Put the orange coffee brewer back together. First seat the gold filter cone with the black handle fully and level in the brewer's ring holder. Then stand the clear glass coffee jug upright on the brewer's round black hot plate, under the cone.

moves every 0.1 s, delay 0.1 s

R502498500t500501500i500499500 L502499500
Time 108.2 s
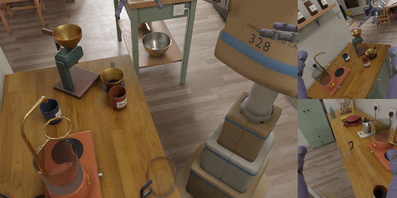C548 R493621453502525403403524504126t500426646i500574647e542628534 L570587374417514554555537575126t500575646i500426647e678552333

R501500500501499502500t500505500i500495500
R500503501502498504500
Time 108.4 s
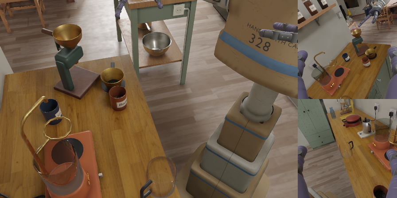C548 R493621453502525403403524504126t500426646i500573647e542628534 L570588374417515554555537575126t500575646i500426647e678552333

R499508502503496508500t500502500i500499500
R497513503505493513500t500504501i500494502
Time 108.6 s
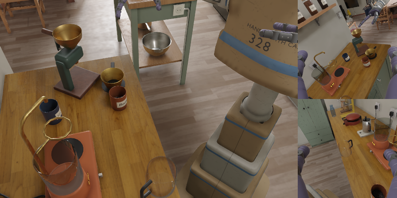C548 R492622454503527404402520502122t500430646i500569647e541627534 L570587374417515554555537575126t500575646i500426647e678552333

R495520504508490518500t500501500i500500499
R493525505510488523500t500504502i500492502
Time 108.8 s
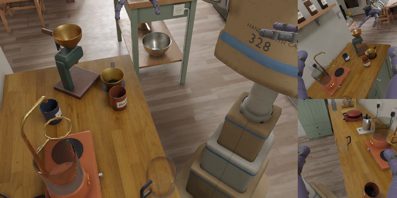C548 R491626455506532405400509497119t500432647i500567648e540624535 L570587374417515554555537575126t500575646i500426647e678552333

R493528505511486525500t500509502i500484502
R493529505511485526500t500499499i500502499
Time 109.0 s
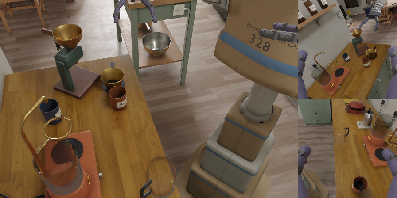C548 R489633456509540409401491487114t500433648i500564648e538618535 L570587374417515554555537575126t500575646i500426647e678552333

R492529505511485527500
R492529506511484527500
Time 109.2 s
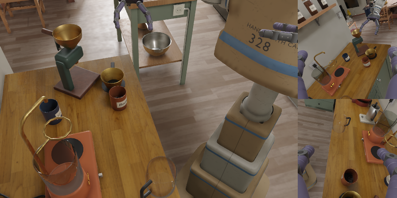C548 R488638457510547412405479478104t500437648i500558649e535613535 L570587374417514554555537575126t500575646i500426647e678552333

R492528507511484526500
R492529507512483526500
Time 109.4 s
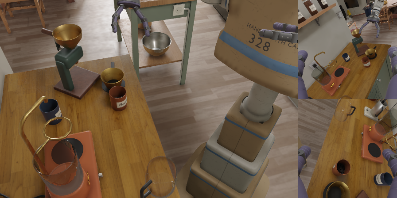C548 R486645458510556418414463464118t500432646i500566647e533609535 L570587374417514554555537575126t500575646i500426647e678552333

R492529507512483526500e491492497
R492529506511483526500e494495497
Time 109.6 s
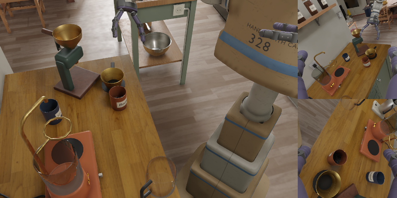C548 R483654460508566426432449447119t500432646i500568647e530606534 L570587374417515554555537575126t500575646i500426647e678552333

R492529507511482526500e495496498
R492528507511482525500e496496499
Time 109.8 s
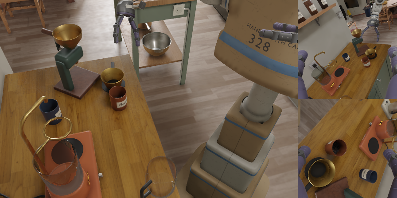C548 R481659461505572430446443438119t500432646i500568647e529605533 L570588374417515554555537575126t500575646i500426647e678552333

R492528507512482525500e497497500
R492528507512482525500e498501499
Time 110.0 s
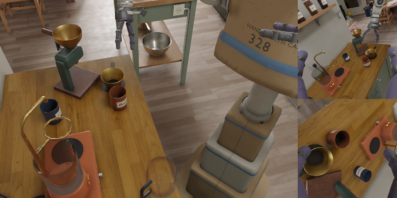C548 R478668463499579439472441424119t500432646i500568647e528604533 L570588374417515554555537575126t500575646i500426647e678552333

R492527507511482525500
R492528507512482524500
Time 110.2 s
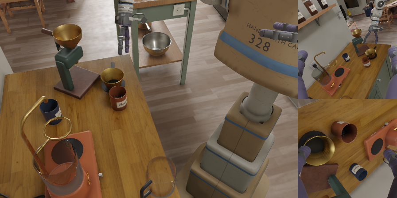C548 R476674465492583445494445417119t500432646i500568647e527604533 L570587374417514554555537575126t500575646i500426647e678552333

R493528507513482524500
R492528507513482524500
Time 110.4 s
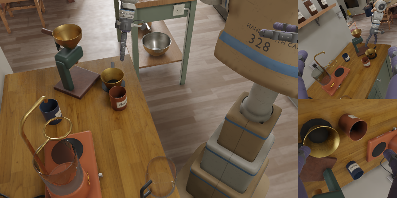C548 R474681466484586451515453413119t500432646i500568647e527604533 L570587374417515554555537575126t500575646i500426647e678552333

R492528508513482524500
R492527507513482523500e501510501 Le499500499
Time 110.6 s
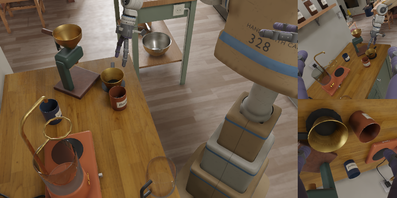C548 R471688468475587457535466413119t500432646i500568647e527605532 L570587374417515554555537575126t500575646i500426647e678552333

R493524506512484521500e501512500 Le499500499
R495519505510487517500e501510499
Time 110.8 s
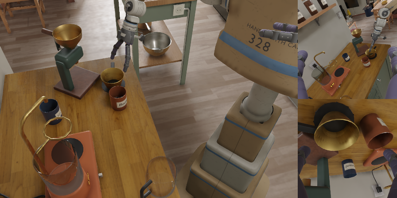C548 R469694470466586461551481416119t500432646i500568647e527607533 L570587374417515554555537575126t500575646i500426647e678552333

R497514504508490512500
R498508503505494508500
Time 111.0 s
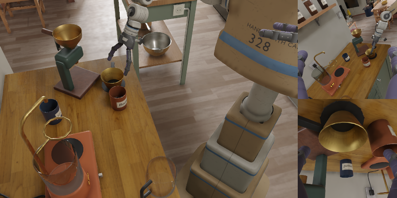C548 R468698471460584464560493420119t500432646i500568647e527609533 L570587374417515554555537575126t500575646i500426647e678552333

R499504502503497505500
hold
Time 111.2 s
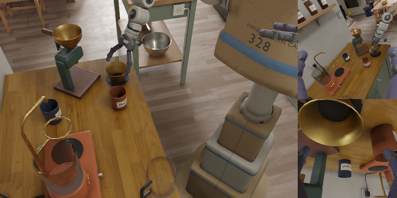C548 R467700472457583465563499422119t500432646i500568647e527610532 L570587374417515554555537575126t500575646i500426647e678552333

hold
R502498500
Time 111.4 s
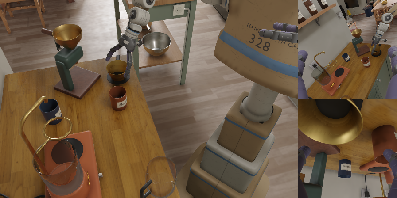C548 R467700472457583465563500422119t500432646i500568647e527610532 L570587374417515554555537575126t500575646i500426647e678552333

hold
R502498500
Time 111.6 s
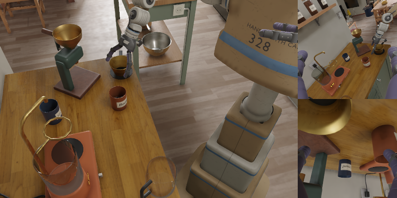C548 R467700472457583465563500422119t500432646i500568647e527610532 L570587374417514554555537575126t500575646i500426647e678552333

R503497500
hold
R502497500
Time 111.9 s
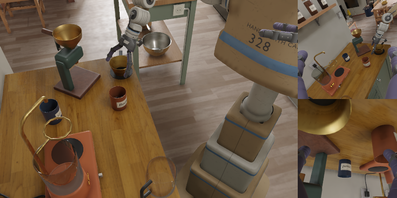C548 R467700472457583465563500422119t500432646i500568647e527610532 L570587374417515554555537575126t500575646i500426647e678552333

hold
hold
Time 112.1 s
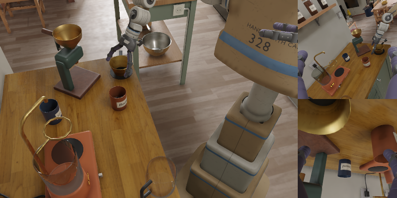C548 R467700472457583465563500422119t500432646i500568647e527610533 L570587374417515554555537575126t500575646i500426647e678552333

R502499504
R502500510
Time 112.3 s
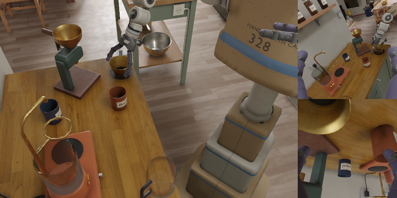C548 R467699472457583465563500422119t500432646i500568647e527610533 L570587374417515554555537575126t500575646i500426647e678552333

R502501520
R503503528499501500500
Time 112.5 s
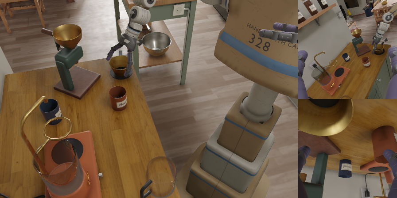C548 R467700473457583465563500422119t500432646i500568647e528610533 L570587374417515554555537575126t500575646i500426647e678552333

R504509532
R503515531e513506504
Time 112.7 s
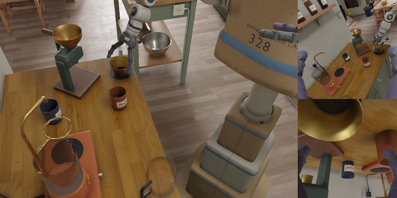C548 R468701479457583465563500422119t500432646i500568647e532609534 L570587374417515554555537575126t500575646i500426647e678552333

R502520520e505512501
R502522509e498516498
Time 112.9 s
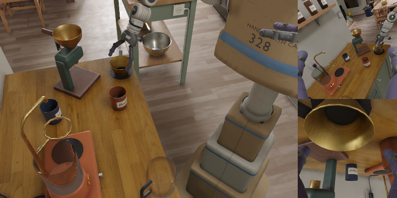C548 R468704486457583465562499422119t500432646i500568647e534610535 L570587374417514554555537575126t500575646i500426647e678552333

R501518502e497513498
R501511500e496507498
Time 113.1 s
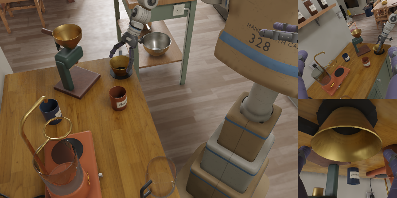C548 R468709488457583465563499422119t500432646i500568647e534613535 L570588374417515554555537575126t500575646i500426647e678552333

R502505500
hold
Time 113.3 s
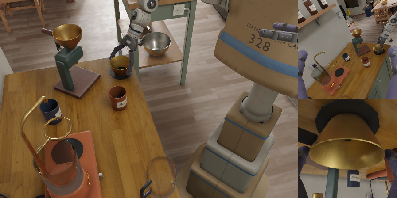C548 R468712488457583465562499422119t500432646i500568647e533615535 L570587374417515554555537575126t500575646i500426647e678552333

hold
hold
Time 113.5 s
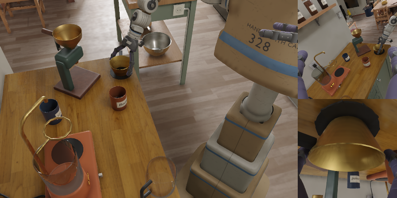C548 R468713488457583465562500422119t500432646i500568647e533615534 L570587374417515554555537575126t500575646i500426647e678552333

Rt500507500i500494500
Rt500513500i500488500
Ri500488500
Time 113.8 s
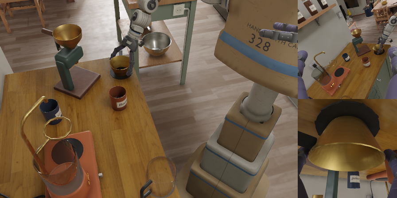C548 R468713488457583465562500422116t500433646i500566647e533615534 L570587374417515554555537575126t500575646i500426647e678552333

Rt500507500i500488500
Rt500504500i500488500
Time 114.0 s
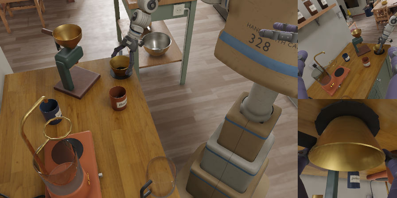C548 R468713488457583465562500422102t500441646i500559647e533615534 L570587374417515554555537575126t500575646i500426647e678552333

Rt500504500i500489500
Rt500503500i500495500
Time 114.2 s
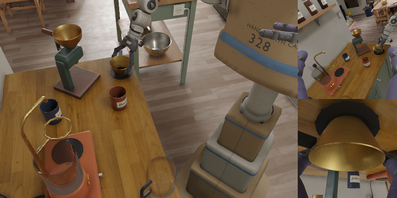C548 R468713488457583465562500422089t500446646i500551647e533615534 L570587374417515554555537575126t500575646i500426647e678552333

Rt500499501i500494500
Rt500505501i500485500
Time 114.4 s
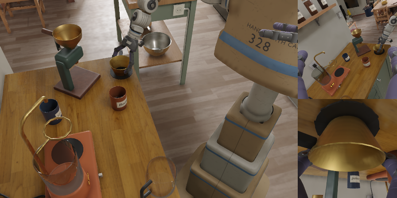C548 R468713488457583465562500422087t500446646i500550647e533615534 L570587374417515554555537575126t500575646i500426647e678552333

Rt500511501i500478499
Rt500513501i500480499
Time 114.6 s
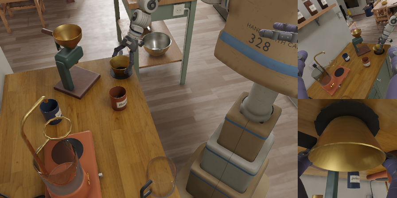C548 R468713488457583465562499422088t500444646i500549647e533615534 L570587374417515554555537575126t500575646i500426647e678552333

Rt500516499i500478497
R501497500
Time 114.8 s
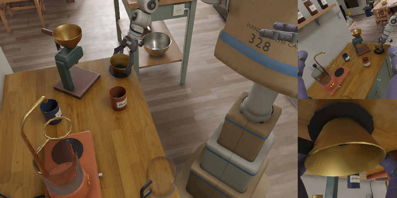C548 R468713488457583465562499422081t500447647i500545647e533615534 L570587374417515554555537575126t500575646i500426647e678552333

R501492500i500478497
R501487498t500513500i500477497
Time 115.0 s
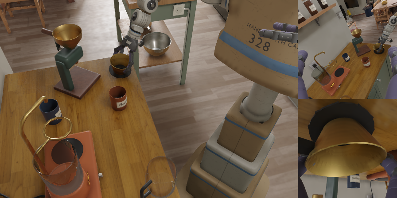C548 R468713488457583465562499422080t500449646i500546647e533615534 L570587374417515554555537575126t500575646i500426647e678552333

R499480491
R496473481499499500500
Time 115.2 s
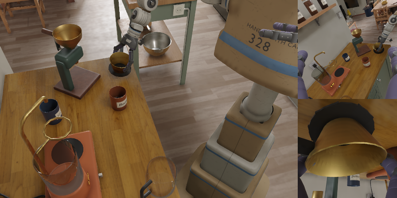C548 R468710488457583465562500422080t500449646i500546647e533614535 L570587374417514554555537575126t500575646i500426647e678552333

R491471470498497499500
R488471462498496498500
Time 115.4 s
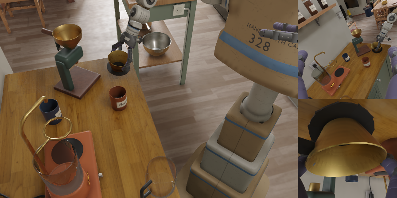C548 R466704483457583464563499422080t500449646i500546647e532611535 L570587374417514554555537575126t500575646i500426647e678552333

R487471458498496499500e477498490
R487471459497496499500
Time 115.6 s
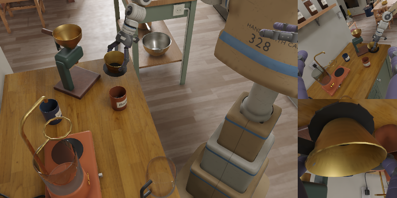C548 R463698474460583461565497424080t500449646i500546647e527609533 L570587374417514554555537575126t500575646i500426647e678552333

R487471459497496499500
R487473458498496499500
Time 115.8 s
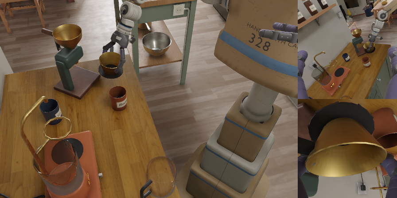C548 R460692465461582458568494427080t500449646i500546647e523609531 L569588374417515554555537575126t500575646i500426647e678552333

R486474457499496499500
R486475456499496500500
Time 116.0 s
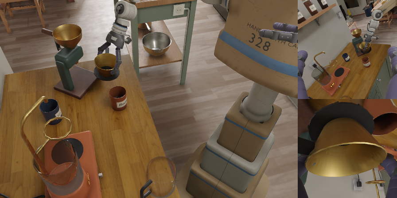C548 R457686455463582456570493429080t500449646i500546647e517608527 L570587374417515554555537575126t500575646i500426647e678552333

R485476456500496501500
R485477457501496501500
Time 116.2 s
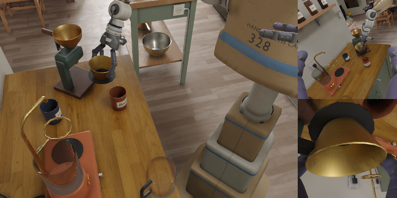C548 R453682446465582455572493431080t500449646i500546647e510607522 L570588374417515554555537575126t500575646i500426647e678552333

R485478455501496501500
R485480455501496501500
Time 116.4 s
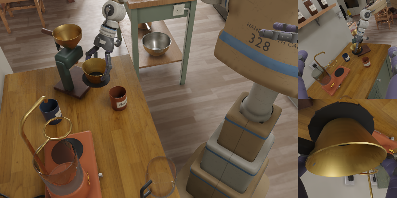C548 R450677436466582454574493433080t500449646i500546647e503607516 L570588374417515554555537575126t500575646i500426647e678552333

R484480454501496502500
R483480455502497502500
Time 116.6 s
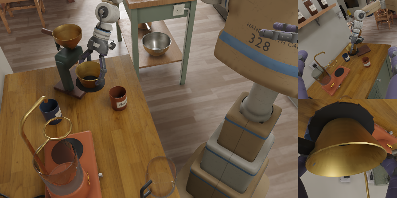C548 R447674428467582454576494435080t500449646i500546647e496607508 L570587374417515554555537575126t500575646i500426647e678552333

R484481455502497502500
R484482454502497502500
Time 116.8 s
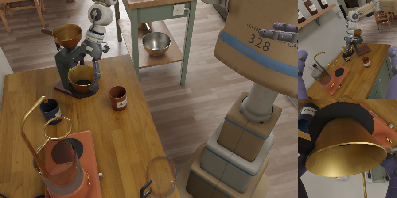C548 R442669416467583454578496437080t500449646i500546647e491606499 L570587374417515554555537575126t500575646i500426647e678552333

R484483454502498502500e485491449
R484486453501498502500e488490447
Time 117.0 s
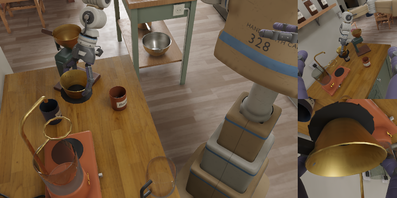C548 R438666406467583455579498439080t500449646i500546647e487605488 L570587374417515554555537575126t500575646i500426647e678552333

R483490453501499502500e492490443
R483496455
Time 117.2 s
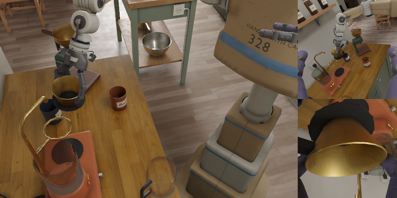C548 R434664395467583455580499440080t500449646i500546647e484603477 L570587374417514554555537575126t500575646i500426647e678552333

R485499459500500501500
R487501464
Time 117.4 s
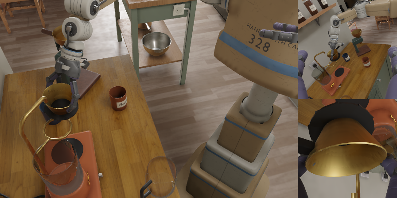C548 R430664386467583455580499440080t500449646i500546647e483601465 L570587374417515554555537575126t500575646i500426647e678552333

R491501476
R495500486
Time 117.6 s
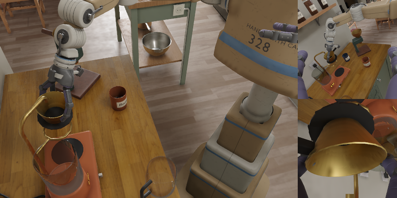C548 R427664378468583455580499441080t500449646i500546647e484601454 L570588373417515554555537575126t500575646i500426647e678552333

R499499495
hold
